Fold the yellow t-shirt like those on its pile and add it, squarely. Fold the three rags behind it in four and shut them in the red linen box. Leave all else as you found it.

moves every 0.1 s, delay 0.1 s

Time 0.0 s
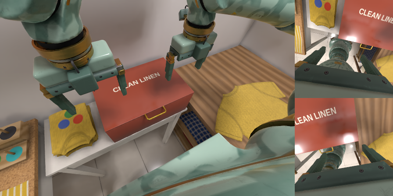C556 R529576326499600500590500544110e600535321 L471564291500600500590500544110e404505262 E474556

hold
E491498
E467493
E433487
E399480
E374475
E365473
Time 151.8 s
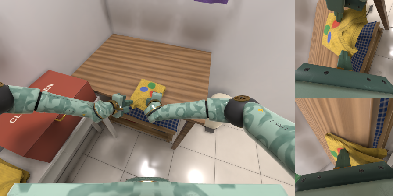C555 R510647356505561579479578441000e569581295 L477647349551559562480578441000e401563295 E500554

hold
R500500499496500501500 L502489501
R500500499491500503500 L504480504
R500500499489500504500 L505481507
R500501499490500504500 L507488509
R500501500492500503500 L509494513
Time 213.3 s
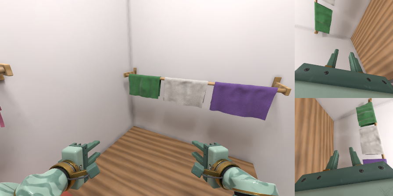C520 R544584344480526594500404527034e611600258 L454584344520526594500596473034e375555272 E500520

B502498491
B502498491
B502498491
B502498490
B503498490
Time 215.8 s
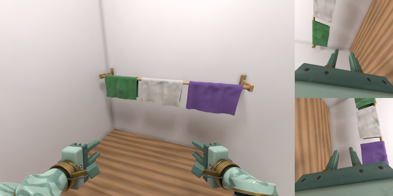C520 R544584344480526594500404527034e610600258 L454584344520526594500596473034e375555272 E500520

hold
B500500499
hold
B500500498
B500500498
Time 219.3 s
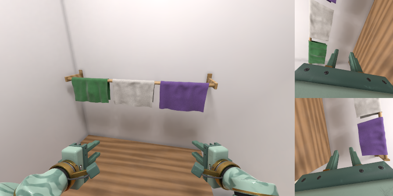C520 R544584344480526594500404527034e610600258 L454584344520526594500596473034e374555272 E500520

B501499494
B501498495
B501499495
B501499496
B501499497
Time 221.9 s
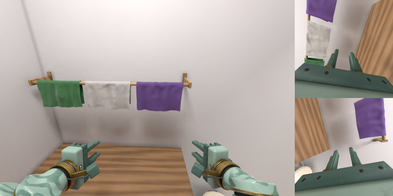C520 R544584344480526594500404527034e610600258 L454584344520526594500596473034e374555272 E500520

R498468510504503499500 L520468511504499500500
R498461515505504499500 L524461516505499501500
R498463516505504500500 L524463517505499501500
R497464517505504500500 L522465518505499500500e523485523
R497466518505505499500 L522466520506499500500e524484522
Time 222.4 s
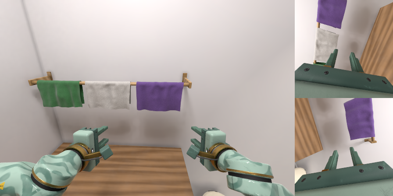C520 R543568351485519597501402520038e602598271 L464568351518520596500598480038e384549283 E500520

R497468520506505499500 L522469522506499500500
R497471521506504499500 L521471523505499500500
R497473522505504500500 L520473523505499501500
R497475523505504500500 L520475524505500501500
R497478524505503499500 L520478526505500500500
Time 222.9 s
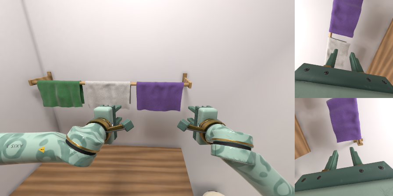C520 R541553362494511599501401511038e593592282 L475553363516510598499599490038e396544293 E500520

R497480525504502499500 L519480528504500500500e524491513
R496481527504501500500 L519481530504500500500e524491512
R495483529503500500500 L518482531503500500500e525491511
R495484532503500500500 L517485534503500499500e525493510
R495486534503499500500 L517486537
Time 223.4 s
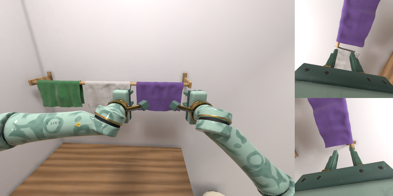C520 R539543377497504600500400504038e587584291 L485543379516504599500600496038e410539299 E500520

R496488536503499500500 L517488539503501500500
R496490535503499500500 L515490537503501500500
R497494522 L509495523
R499497507501500500500 L503498508501500500500
R500499499
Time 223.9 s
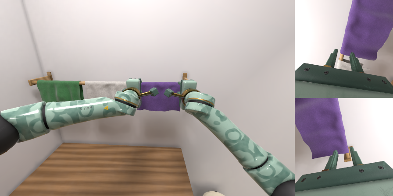C520 R537538392496500600500400500038e583578295 L492538395516500599500600500038e421538302 E500520

hold
hold
hold
L500500500
R500500499 L500500500
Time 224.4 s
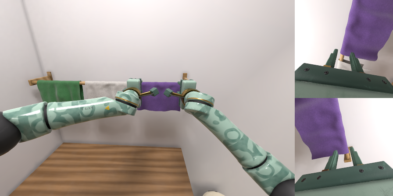C520 R538538393496500600500400500038e583578295 L492538396516500599500600500038e422539302 E500520

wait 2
L500500499
hold
R500499501 L500500502
R501499505 L500500507
R501499508 L501501511
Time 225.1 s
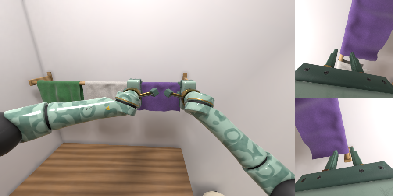C520 R538538393496500600500400500038e583578296 L492539397516500599500600500038e423539303 E500520

R500499509 L501500513
R500499509 L501500513
R500499509 L500500512
R501499510 L500500512e509497501
R501499510 L501500512
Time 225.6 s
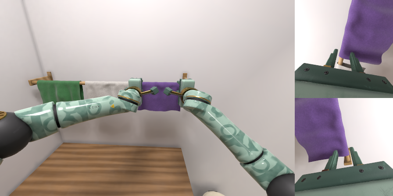C520 R538538399496500600500400500038e581575297 L493539403516500599500600500038e428539304 E500520

R501499511 L501499513
R501499512 L501500512
R500499510 L500500509
hold
hold
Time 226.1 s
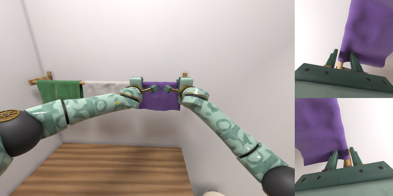C520 R538538404496500600500400500038e579572299 L493539409516500599500600500038e432539304 E500520

L500499499
hold
hold
hold
hold
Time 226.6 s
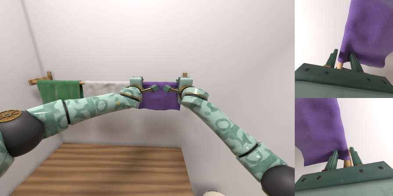C520 R538538404496500600500400500038e579572299 L493539410516500599500600500038e432539304 E500520

L500498498
R500499499
hold
hold
hold
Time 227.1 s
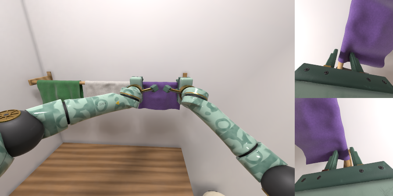C520 R538538404496500600500400500038e579572299 L493539409516500599500600500038e432539304 E500520

hold
hold
R500499499500500500497 L500499499500500500497
hold
L500499499500500500497
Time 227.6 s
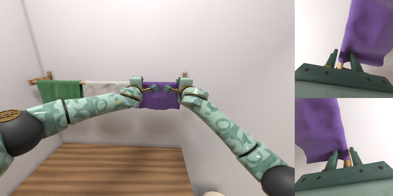C520 R538538404496500600500400500035e579572299 L493539409516500599500600500035e432539304 E500520

R500499499500500500497
L500499499500500500497
R500499499500500500497
L500499499500500500497
R500499499500500500497
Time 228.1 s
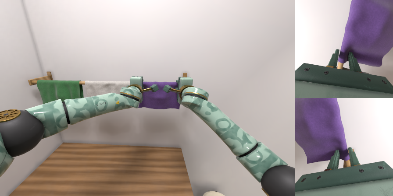C520 R538538404496500600500400500029e579572299 L493539409516500599500600500027e432539304 E500520

L499499499500500500497
R499499500500500500497
L500499500500500500497
R500499499500500500497
L500500499500500500497
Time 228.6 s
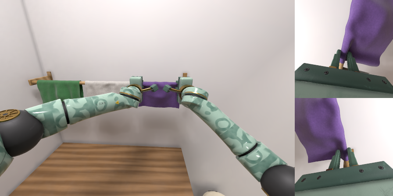C520 R538537404496500600500400500020e579572299 L493538409516500599500600500021e432539304 E500520

R500500499500500500497 L500500499
hold
R500500500
R500500500500500500497
hold
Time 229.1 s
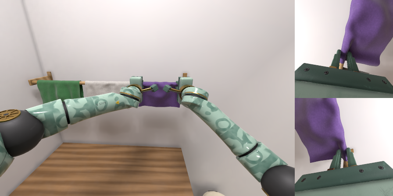C520 R538537404496500600500400500018e579572299 L493539409516500599500600500020e432539304 E500520

hold
hold
hold
hold
hold
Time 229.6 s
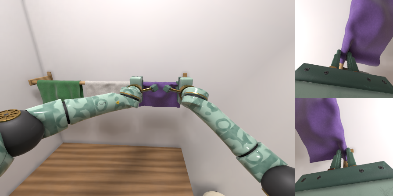C520 R538537404496500600500400500017e579572299 L493539409516500599500600500020e432539304 E500520

L500500498
R500500499 L500500497
R500500498 L500500496
R500500498500500500497 L500500496
R500500498 L500500496
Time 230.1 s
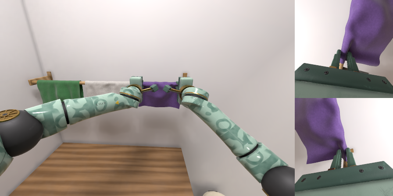C520 R538537403496500600500400500016e579573298 L493539409516500599500600500020e431539304 E500520

R500500497500500500497 L500500496
R500500497 L500500497500500500497
R500499497500500500497 L500500497
R500499497 L499499497500500500497
R500499497500500500497 L499499497
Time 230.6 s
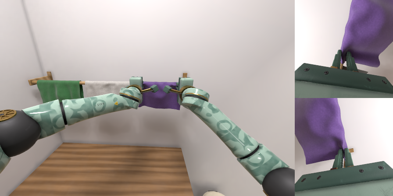C520 R538538402496500600500400500008e580573298 L493539407516500599500600500014e430539304 E500520

R500499497 L499499497500500500497
R500499496 L500499497
R500499496 L500499497500500500497
R500499497 L500499496
R499499497 L500499496500500500497
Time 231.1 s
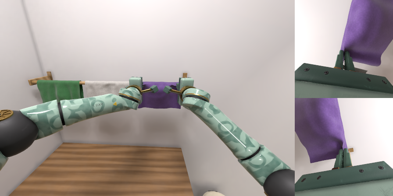C520 R538538401496500600500400500003e580574298 L493539406516500599500600500007e429539304 E500520

R499499496 L500499497
L500499497
R501500497 L500499497
hold
hold
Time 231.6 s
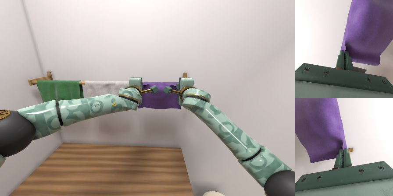C520 R538538399496500600500400500003e580575297 L493539404516500599500600500002e428539304 E500520

hold
R499499499
hold
hold
hold
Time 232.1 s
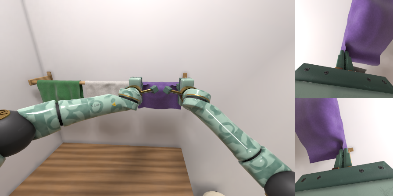C520 R538538399496500600500400500003e580575297 L493539404516500599500600500002e428539304 E500520

hold
hold
hold
R500489498500500500497 L500488494499500500497
R500479496499500500500 L500477490
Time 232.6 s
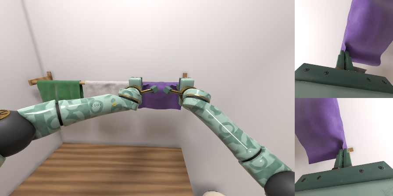C520 R538538399496500600500400500003e580574298 L493539404516500599500600500002e427538303 E500520

R500472494498500500500 L499470488499500500500e495479495
R499472493 L499471489498500500500
R499471494498500500500 L500470490498500500500
R499470494498500500500e498478505 L500469492498500500500
R500468492497500500500 L500469492497500500500
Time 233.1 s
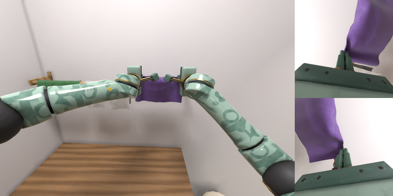C520 R538524397496503600500400503002e579565300 L493524399516503599500600497002e426528301 E500520

R500469490497500500500 L500470491497500500500
R499474488497500501500 L500474489497500500500
R499479487497500500500 L499478487497500500500
R499482481496500500500 L499482480496500501500
R498485474495500500500 L499485473495500501500e489482489
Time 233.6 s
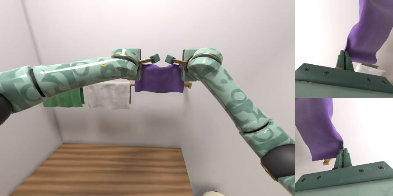C520 R538511391496509600500400509002e577557302 L492511394516509598500600491002e425519298 E500520

R498488469494500501500 L498489470494500500500
R498492469494500501500 L498493470494500500500
R499500473493500500500 L498500473493500501500
R499508477493500500500 L499507476493500501500
R499515478493501500500 L499515478493500500500
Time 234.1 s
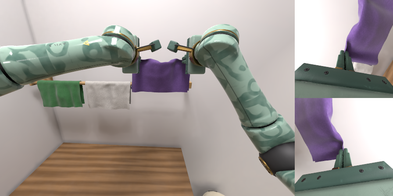C520 R537507377496519598501402519002e576556303 L491508379516519597498598481002e419513293 E500520

R498522479492501501500 L499522479492500500500
R498529481492500501500 L498529481492500500500
R499533483493500500500 L499532483493500501500e492502498
R500523489495500500500 L500523489
L500509495498500500500
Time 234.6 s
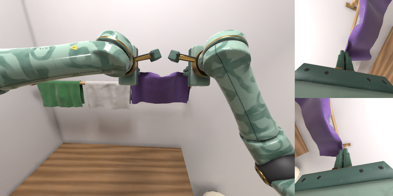C520 R536520367496530595501405530002e575565301 L491521370516530594498595470002e414514292 E500520

L500501499
hold
hold
hold
hold
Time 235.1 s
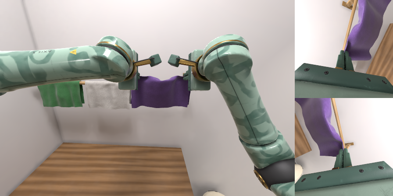C520 R536521366496532595502405532002e575565301 L491522369516531594498595469002e414514292 E500520

hold
L501499500
hold
hold
hold
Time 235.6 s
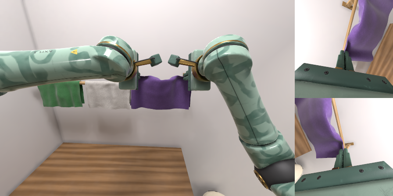C520 R536521366496532595502405532002e575565301 L491522370516531594498595469002e414514292 E500520

hold
R500519499497500500500 L500519499497500500500
R501538499494500500500 L500538499493500501500
R501547500492500500500 L501547499492500501500
R501547500492500501500 L501546499492500501500
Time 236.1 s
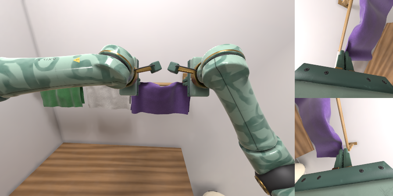C520 R536531366496536593502407536002e577572299 L491532369516537592497593463002e414518294 E500520

R501547498492500501500 L501546499492500500500
R501546498492500500500 L501546499492500500500
R501546499491500500500 L501547499491500500500e501515506
R501547500491501500500 L501547499491500501500e503514506
R501547500491500501500 L501546500491500501500
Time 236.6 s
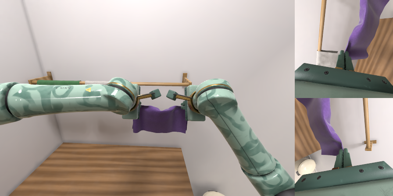C520 R537556366495550587503413550002e580584293 L491556369516550585497587450002e415527298 E500520

R501546499491500501500 L501546500491500501500
R501545500491500501500 L500545500491500500500
R501546501490500500500 L500546501490500500500
R501546502490500500500 L500546502490500501500
R501547502490500500500 L502546502490500501500
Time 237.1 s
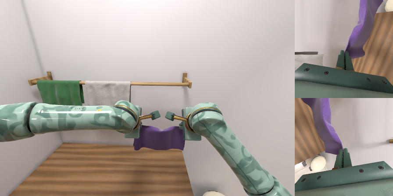C520 R537580367495563577504423563002e582593288 L492581370515564576496577436002e417537301 E500520

R501546503490500501500 L502546503490500500500e510518505
R501546503490500501500 L501546504490500500500
R501545503490500501500 L500545504491500500500
R501546504490500500500 L500545505491500501500
R501545505491500500500 L501545505490500501500
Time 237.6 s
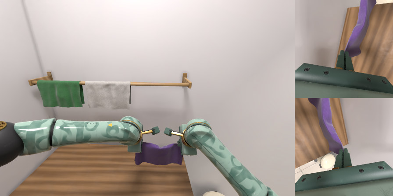C520 R538605370494576565505436576002e581597285 L492605373514576564496565424002e423549304 E500520

R501542505491500501500 L501542505491500500500
R501525502 L501526503495500500500
R500508500 L500509500498500500500
hold
hold
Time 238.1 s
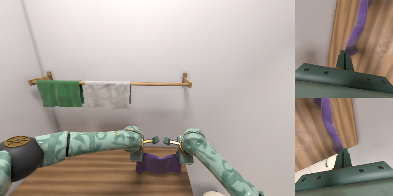C520 R538619371494582557505443582002e580598284 L493620374513582555495556418002e427555304 E500520

hold
L500499500
hold
L499498500
hold
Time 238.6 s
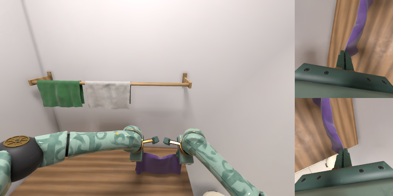C520 R538619371494582557505443582002e580598284 L493619374513582555495556418002e427555304 E500520

hold
hold
hold
E500514
E500541
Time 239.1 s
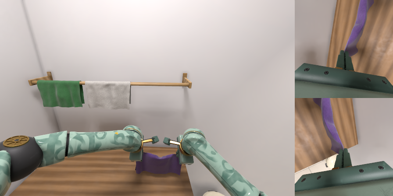C520 R538619371494582557505443582002e580598284 L492619375513582555495556418002e427555304 E500520

E500571
E500590
E500588
E500563
hold
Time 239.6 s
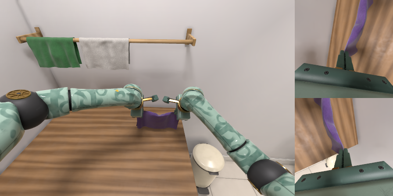C539 R538612373493582557505443582002e580591286 L492612376513582555495556418002e427548306 E500539

hold
hold
hold
hold
hold
R501511501 L499512502
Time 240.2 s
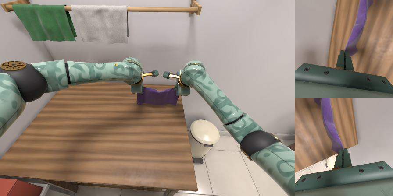C546 R538609374493582557505443582002e580589287 L492610377513582555495556418002e427546307 E500546

R502523503 L499523503
R502526503 L499526503
R502521500 L499520500
R501515492501500500500 L498516492502500500500
R500512484502500500500 L498512484503500500500e491503498
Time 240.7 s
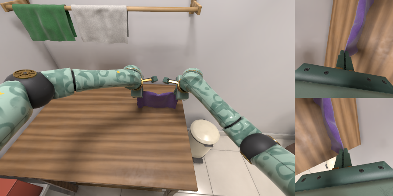C546 R538620375493582557505443582002e581592284 L492620378513582555495556418002e428552306 E500546

R499510477503500500500 L498509478503500500500e487501498
R499509473503500500500 L498508474502500500500e485502497
R499510473503500500500 L498509472502500499500e486506496
R499510475503500499500 L498510475503500500500e488507496
R499511477504500499500 L498512477504500500500e491510496
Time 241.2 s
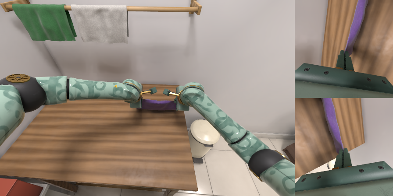C546 R538625364493579561505439579002e585598276 L491625368514579559496560420002e422554305 E500546

R499512479504500500500 L499513479505500500500
R499513480505500500500 L499512480505500500500
R499514480505500500500 L499513479505500500500
R499514480505500499500 L499514479505500500500
R499514480505500499500 L499514480505500500500
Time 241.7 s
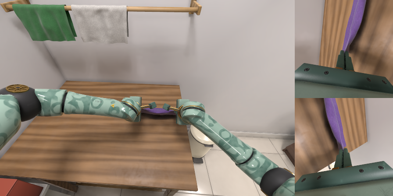C546 R537632352494573568505432574002e591604263 L490632355514573566496567426002e418562302 E500546

R498514480505500500500 L499514481505500500500
R499515480506500500500 L499515481506500499500
R499515481506500500500 L499516481506500499500
R499515481505500499500 L499516481505500500500e500518492
R499515481505500499500 L498515481505500500500e501516492
